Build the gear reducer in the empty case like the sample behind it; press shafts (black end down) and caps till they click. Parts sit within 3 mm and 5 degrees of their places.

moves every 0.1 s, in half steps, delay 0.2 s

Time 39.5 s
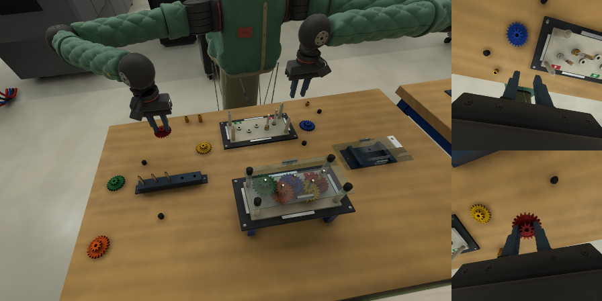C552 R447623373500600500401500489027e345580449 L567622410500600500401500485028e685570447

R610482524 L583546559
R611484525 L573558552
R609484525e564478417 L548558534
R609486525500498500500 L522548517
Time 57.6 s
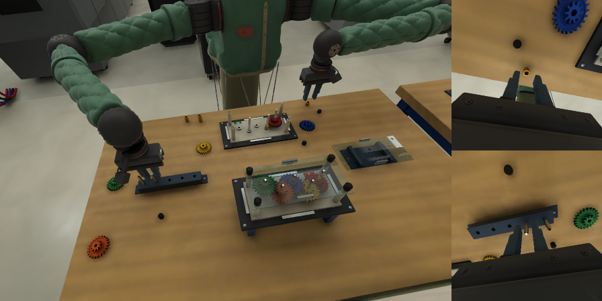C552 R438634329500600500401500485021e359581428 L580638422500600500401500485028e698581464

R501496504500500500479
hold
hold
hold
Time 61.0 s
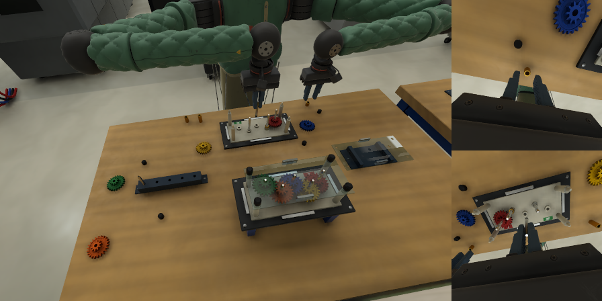C552 R523623390500600500401500485007e397568396 L580638422500600500401500485028e698580463

R499508504
hold
hold
hold
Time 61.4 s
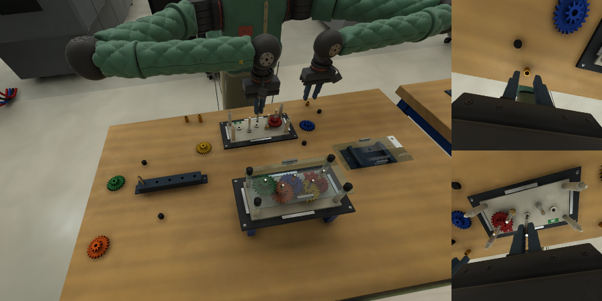C552 R523626390500600500401500485007e397570396 L580638422500600500401500485028e698580463

hold
R497498500
R496498501
R496498501
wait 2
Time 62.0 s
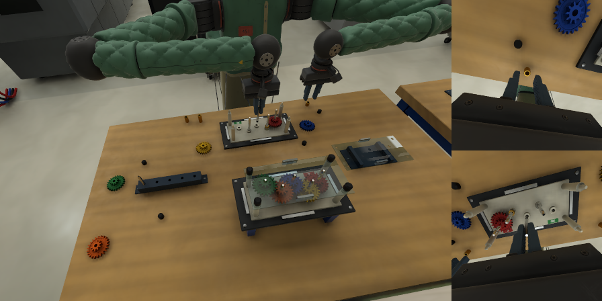C552 R523626390500600500401500485007e397570396 L580638422500600500401500485028e698580463

hold
R500506503 L499512501
R500514503 L499528501
R500516503 L500536503
R499512501 L501530501500498500472
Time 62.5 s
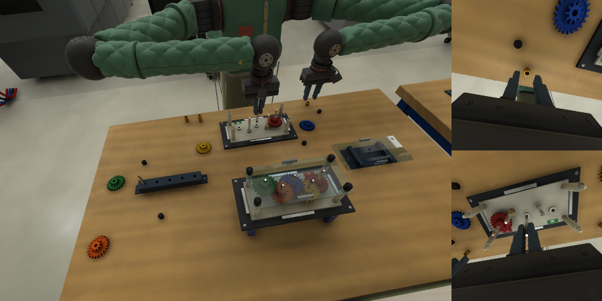C552 R523627390500600500401500485007e397571396 L580640422500600500401500485028e698582463

R500510503 L500518503
R500512503 L499504501
R499520501
R499528501
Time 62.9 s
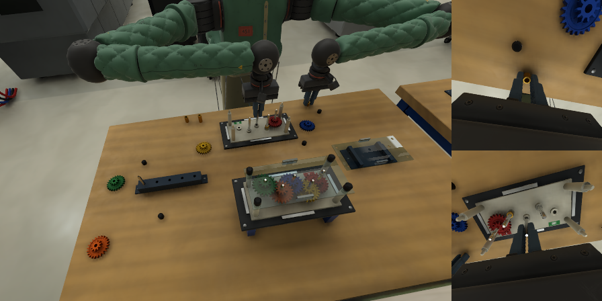C552 R523630390500600500401500485007e397573396 L580645422500600500401500484013e698585463

R499518501
R499516501
hold
hold
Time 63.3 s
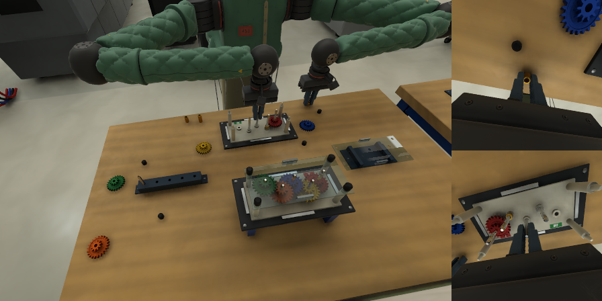C552 R523633390500600500401500485007e397574396 L580645422500600500401500484013e698585463

R499504501
R499498501500500500510
R499496501
hold
hold
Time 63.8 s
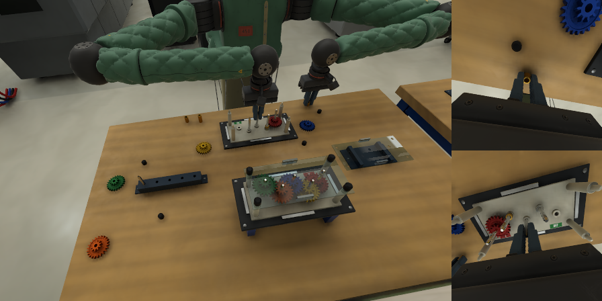C552 R523633390500600500401500485015e397574396 L580645422500600500401500484013e698585463

R500492503 L499496501
R500470503e507484499 L499476501
R499444501 L493450499
R490414498 L477422491e479458473
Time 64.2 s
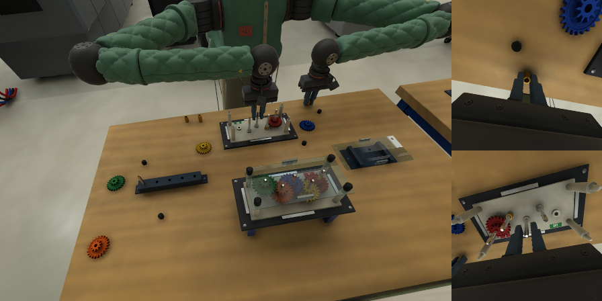C552 R523631390500600500401500485017e397573396 L580644422500600500401500484013e698584463

R477402491500500500504 L458410480e464450452
R449420471 L434416467e448454430
R423448450 L418430457
R404482440 L407452451
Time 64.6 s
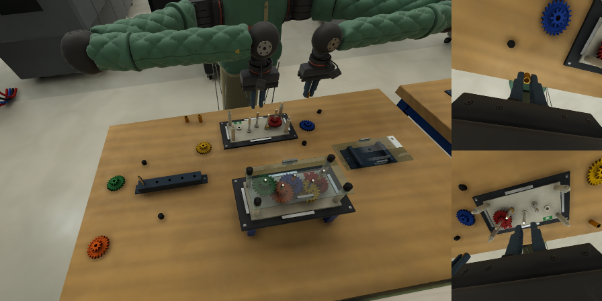C552 R516613386500600500401500485021e393565399 L570627416500600500401500485013e692574455

R400496435e433520546 L403460447
R402506437e439516546 L404472448
R404504440 L406476450
R403502438 L402482448e405488423
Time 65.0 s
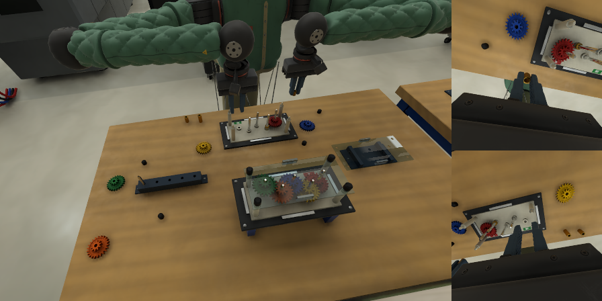C552 R499612374500600500401500485021e378568409 L553620407500600501401500484013e675569437

R403504438 L403486447
R402504437 L403494447
R406506438 L411504452
R406504438 L434516464
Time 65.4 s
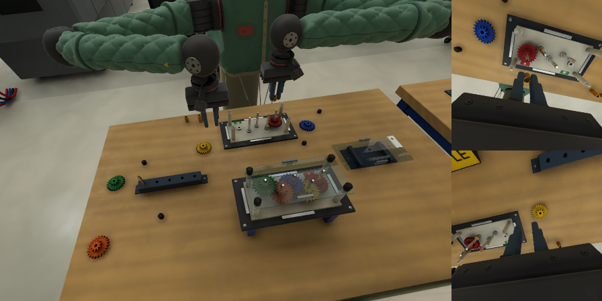C552 R475614359500600500401500485021e367571419 L530618394500600501401500484013e655566422

R406502438e476510527 L462522478
R406502438e479508524 L486518491
R406504438e483508520
R407510440
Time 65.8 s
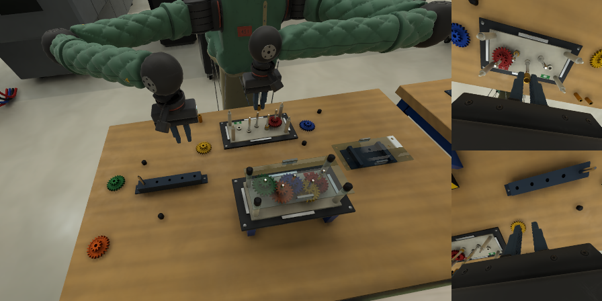C552 R455615345500600500401500485021e360573426 L523622389500600500401500484013e646568416

R404512440
R403518438
R414524444
R435530457e503512494
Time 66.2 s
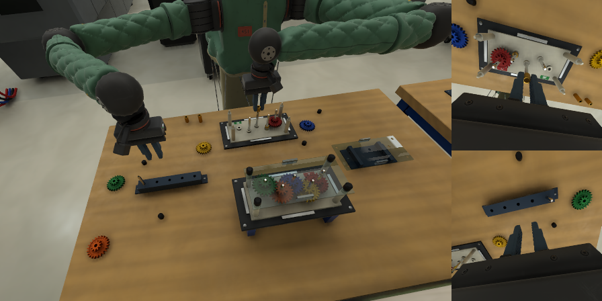C552 R438618334500600500401500485021e357576431 L523622389500600500401500484013e646569416

R461530474e506508492
R485516490
hold
R501494501
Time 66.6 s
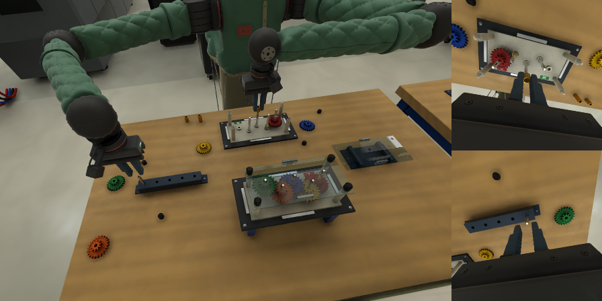C552 R428625327500600500401500485021e356578432 L523622389500600500401500484013e646569417

hold
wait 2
R506496503
hold
hold
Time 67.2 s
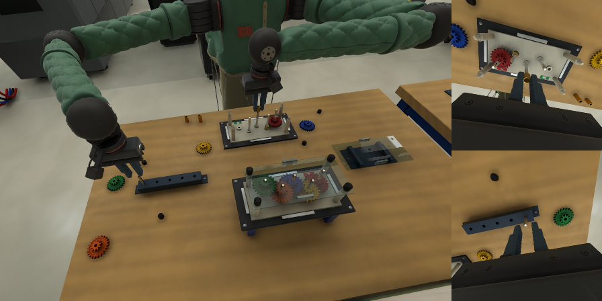C552 R428625327500600500401500485021e356578432 L523622389500600500401500484013e646569416

R503496503
hold
hold
L501506504
L501518504e496512496
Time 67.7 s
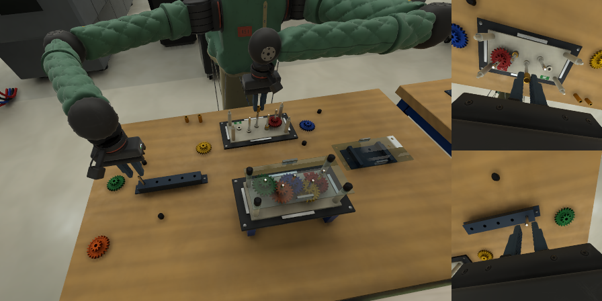C552 R429625327500600500401500485021e356578431 L523622389500600500401500484013e646569416

L503530503
L501538501
L501554501
R501498501 L501564501
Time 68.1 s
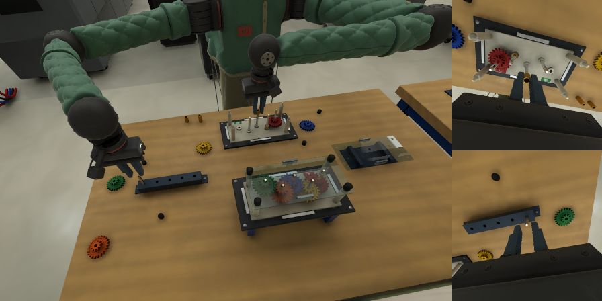C552 R429625327500600500401500485021e356577431 L523629389500600500401500484013e646571416

R501514501 L503558503
R501534504 L500538503497502500500
R501544504 L500520503
R500538503
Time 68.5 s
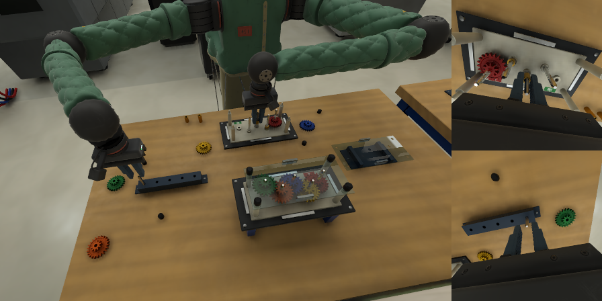C552 R429630327500600500401500485021e356579432 L523640389500600500401500485013e646578416

R503520503
R503506503
hold
R501496501500500500479 L501500501500500500511
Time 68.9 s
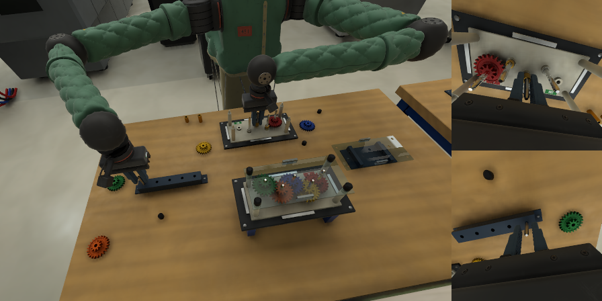C552 R429634327500600500401500485021e356581432 L523640389500600499401500485013e646578416

hold
hold
hold
R503490503 L501492504
R501470504 L501472504
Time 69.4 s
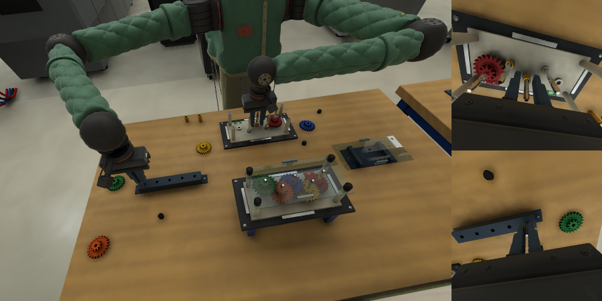C552 R429634327500600500401500485007e356581432 L523640389500600500401500485024e646578415

R503444506 L503450503
R508414509e510476487 L501420501e496460501
R520396517e513470485 L506404503500500500517e499454504
R542400532e514472483 L527402505e517458514
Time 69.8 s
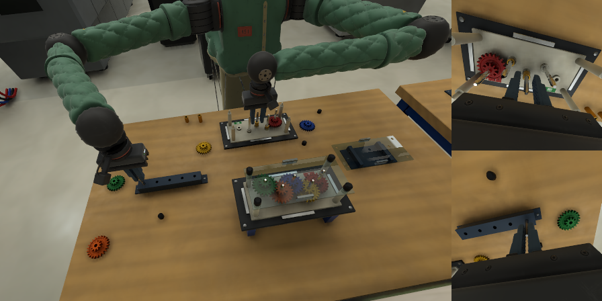C552 R429627328500600500401500485007e356578432 L523634389500600500401500485024e646573416

R563420550e514480483 L554418506e539470526
R580446562e514486483 L582450506501502501500e565486540
R590468569e514488483 L600478508500504500500
R594488573 L610500507500504500500
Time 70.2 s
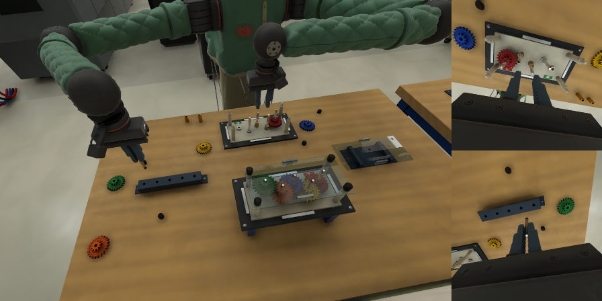C552 R440608337500600499401500485007e357573430 L532615390500600499401500486024e655565422

R595498574 L610510507
R595508574 L609518508501504499500
R591512573 L605520510
R591518573e529498466 L605528507500504500500e573530566
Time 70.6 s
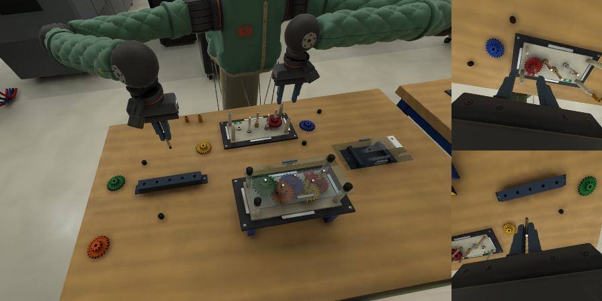C552 R457607349500600499401499485007e360571427 L552617391499600499401499488041e673569435

R593518574e533496462 L602538507e564530566
R594520573e537496458 L593550507500502500500e559534563
R594524573e544498454 L579560506501502499500
R593526572 L551558503
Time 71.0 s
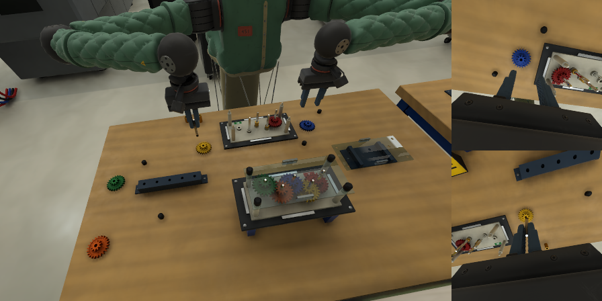C552 R476611364500600499401500485007e366570421 L573624392499600500400499490041e688574449

R591528573 L525546503
R588532570 L507524501
R581538566 L503508503
R562540549
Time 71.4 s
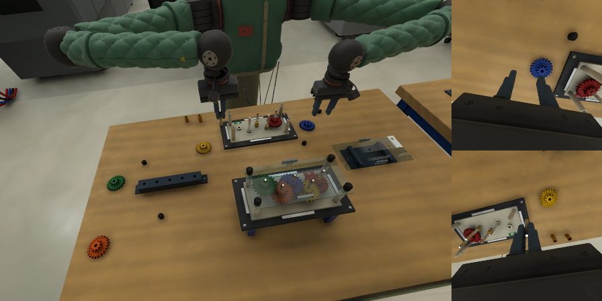C552 R497618380500600500401500485007e375570412 L582635393500600501400500491041e692579454

R539536531e531512472
R517520514
R504504507
hold
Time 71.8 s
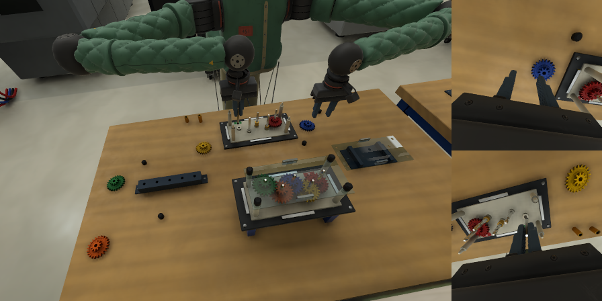C552 R506626387500600500401500485007e381572406 L582635393500600500400500491041e692579454

hold
hold
hold
R499498501
hold
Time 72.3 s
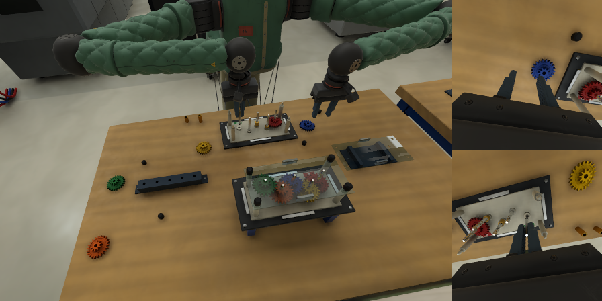C552 R506626387500600500401500485007e381572406 L582635393500600500400500491041e692579454

hold
hold
R500506503
R500514503
R500518503
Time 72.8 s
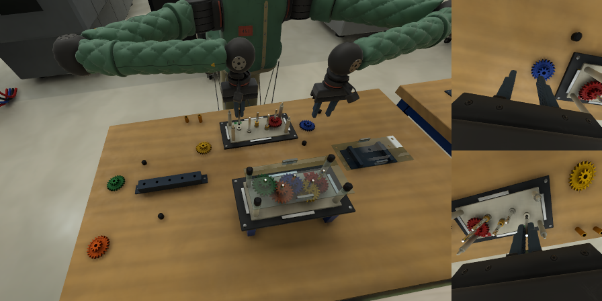C552 R506627387500600500401500485007e381572406 L582635393500600500400500491041e692579454

R501514501
R500510503
R500510503
R500520503
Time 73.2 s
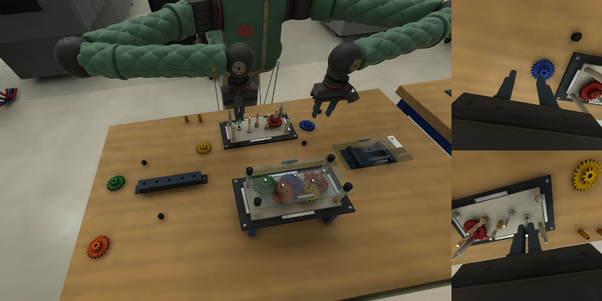C552 R506630387500600500401500485007e381574406 L582635393500600500400500491041e692579454

R501528501
R500520500
hold
hold
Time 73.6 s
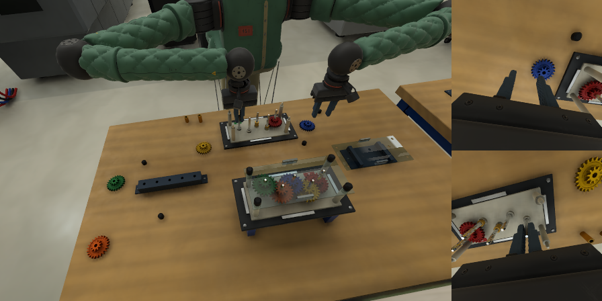C552 R506633387500600500401500485007e381576406 L582635393500600500400500491041e692579454

R500506503
R500498503500500500510
hold
hold
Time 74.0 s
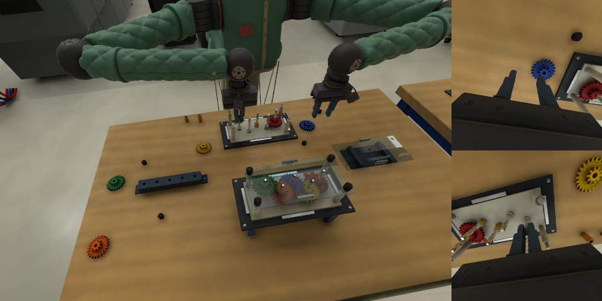C552 R506633387500600500401500485007e381576406 L582635393500600500400500491041e692580454

hold
hold
hold
hold
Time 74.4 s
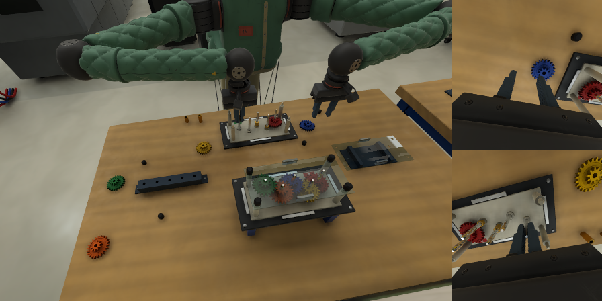C552 R506633387500600500401500485017e381576406 L582635393500600500400500491041e692579454

hold
R501492501
R501474501
R500452503e504478499
R497424500e504464501
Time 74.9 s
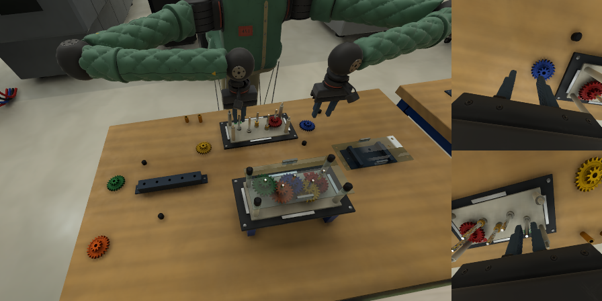C552 R506631387500600500401500485017e381575406 L582635393500600500400500491041e692579454

R489412497500498500524
R463434480500496500500
R437474464500492500500
R420514455500490500500
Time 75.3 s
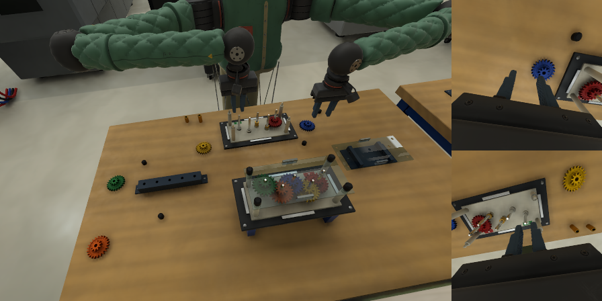C552 R503616385500600499401500484035e379569409 L582635393500600500400500491041e692579454

R414536452500490500500e452532542
R418548454500490500500e456528541
R423550455499492501500
R430556460499492501500
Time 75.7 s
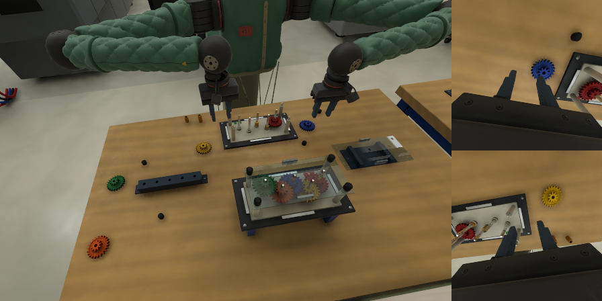C552 R484624374501600500403501476041e367574419 L582635393500600500400500491041e692579454

R438562465499492501500
R456556476
R479542490500498500500
R494522497
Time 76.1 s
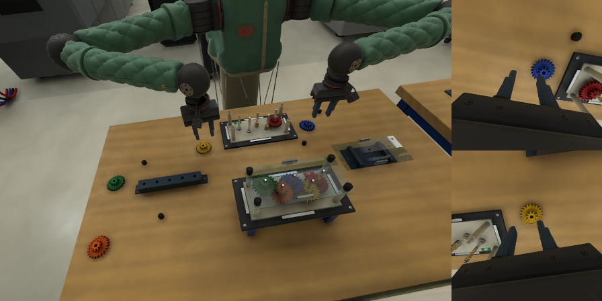C552 R472636367500600500404500472041e361580426 L582635393500600500400500491041e692580454

hold
hold
hold
hold
R501510501
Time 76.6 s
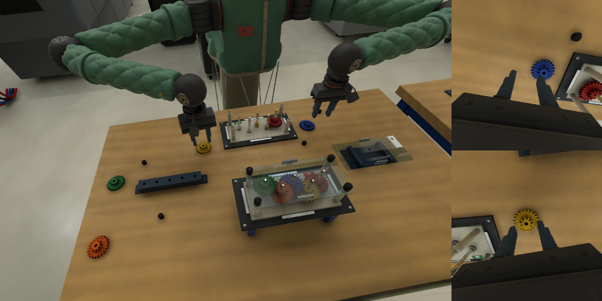C552 R472638367500600500404500471041e360581426 L582635393500600500400500491041e692580454

R503524500
R501530501
R503526503e506508492
R503514503e506502492
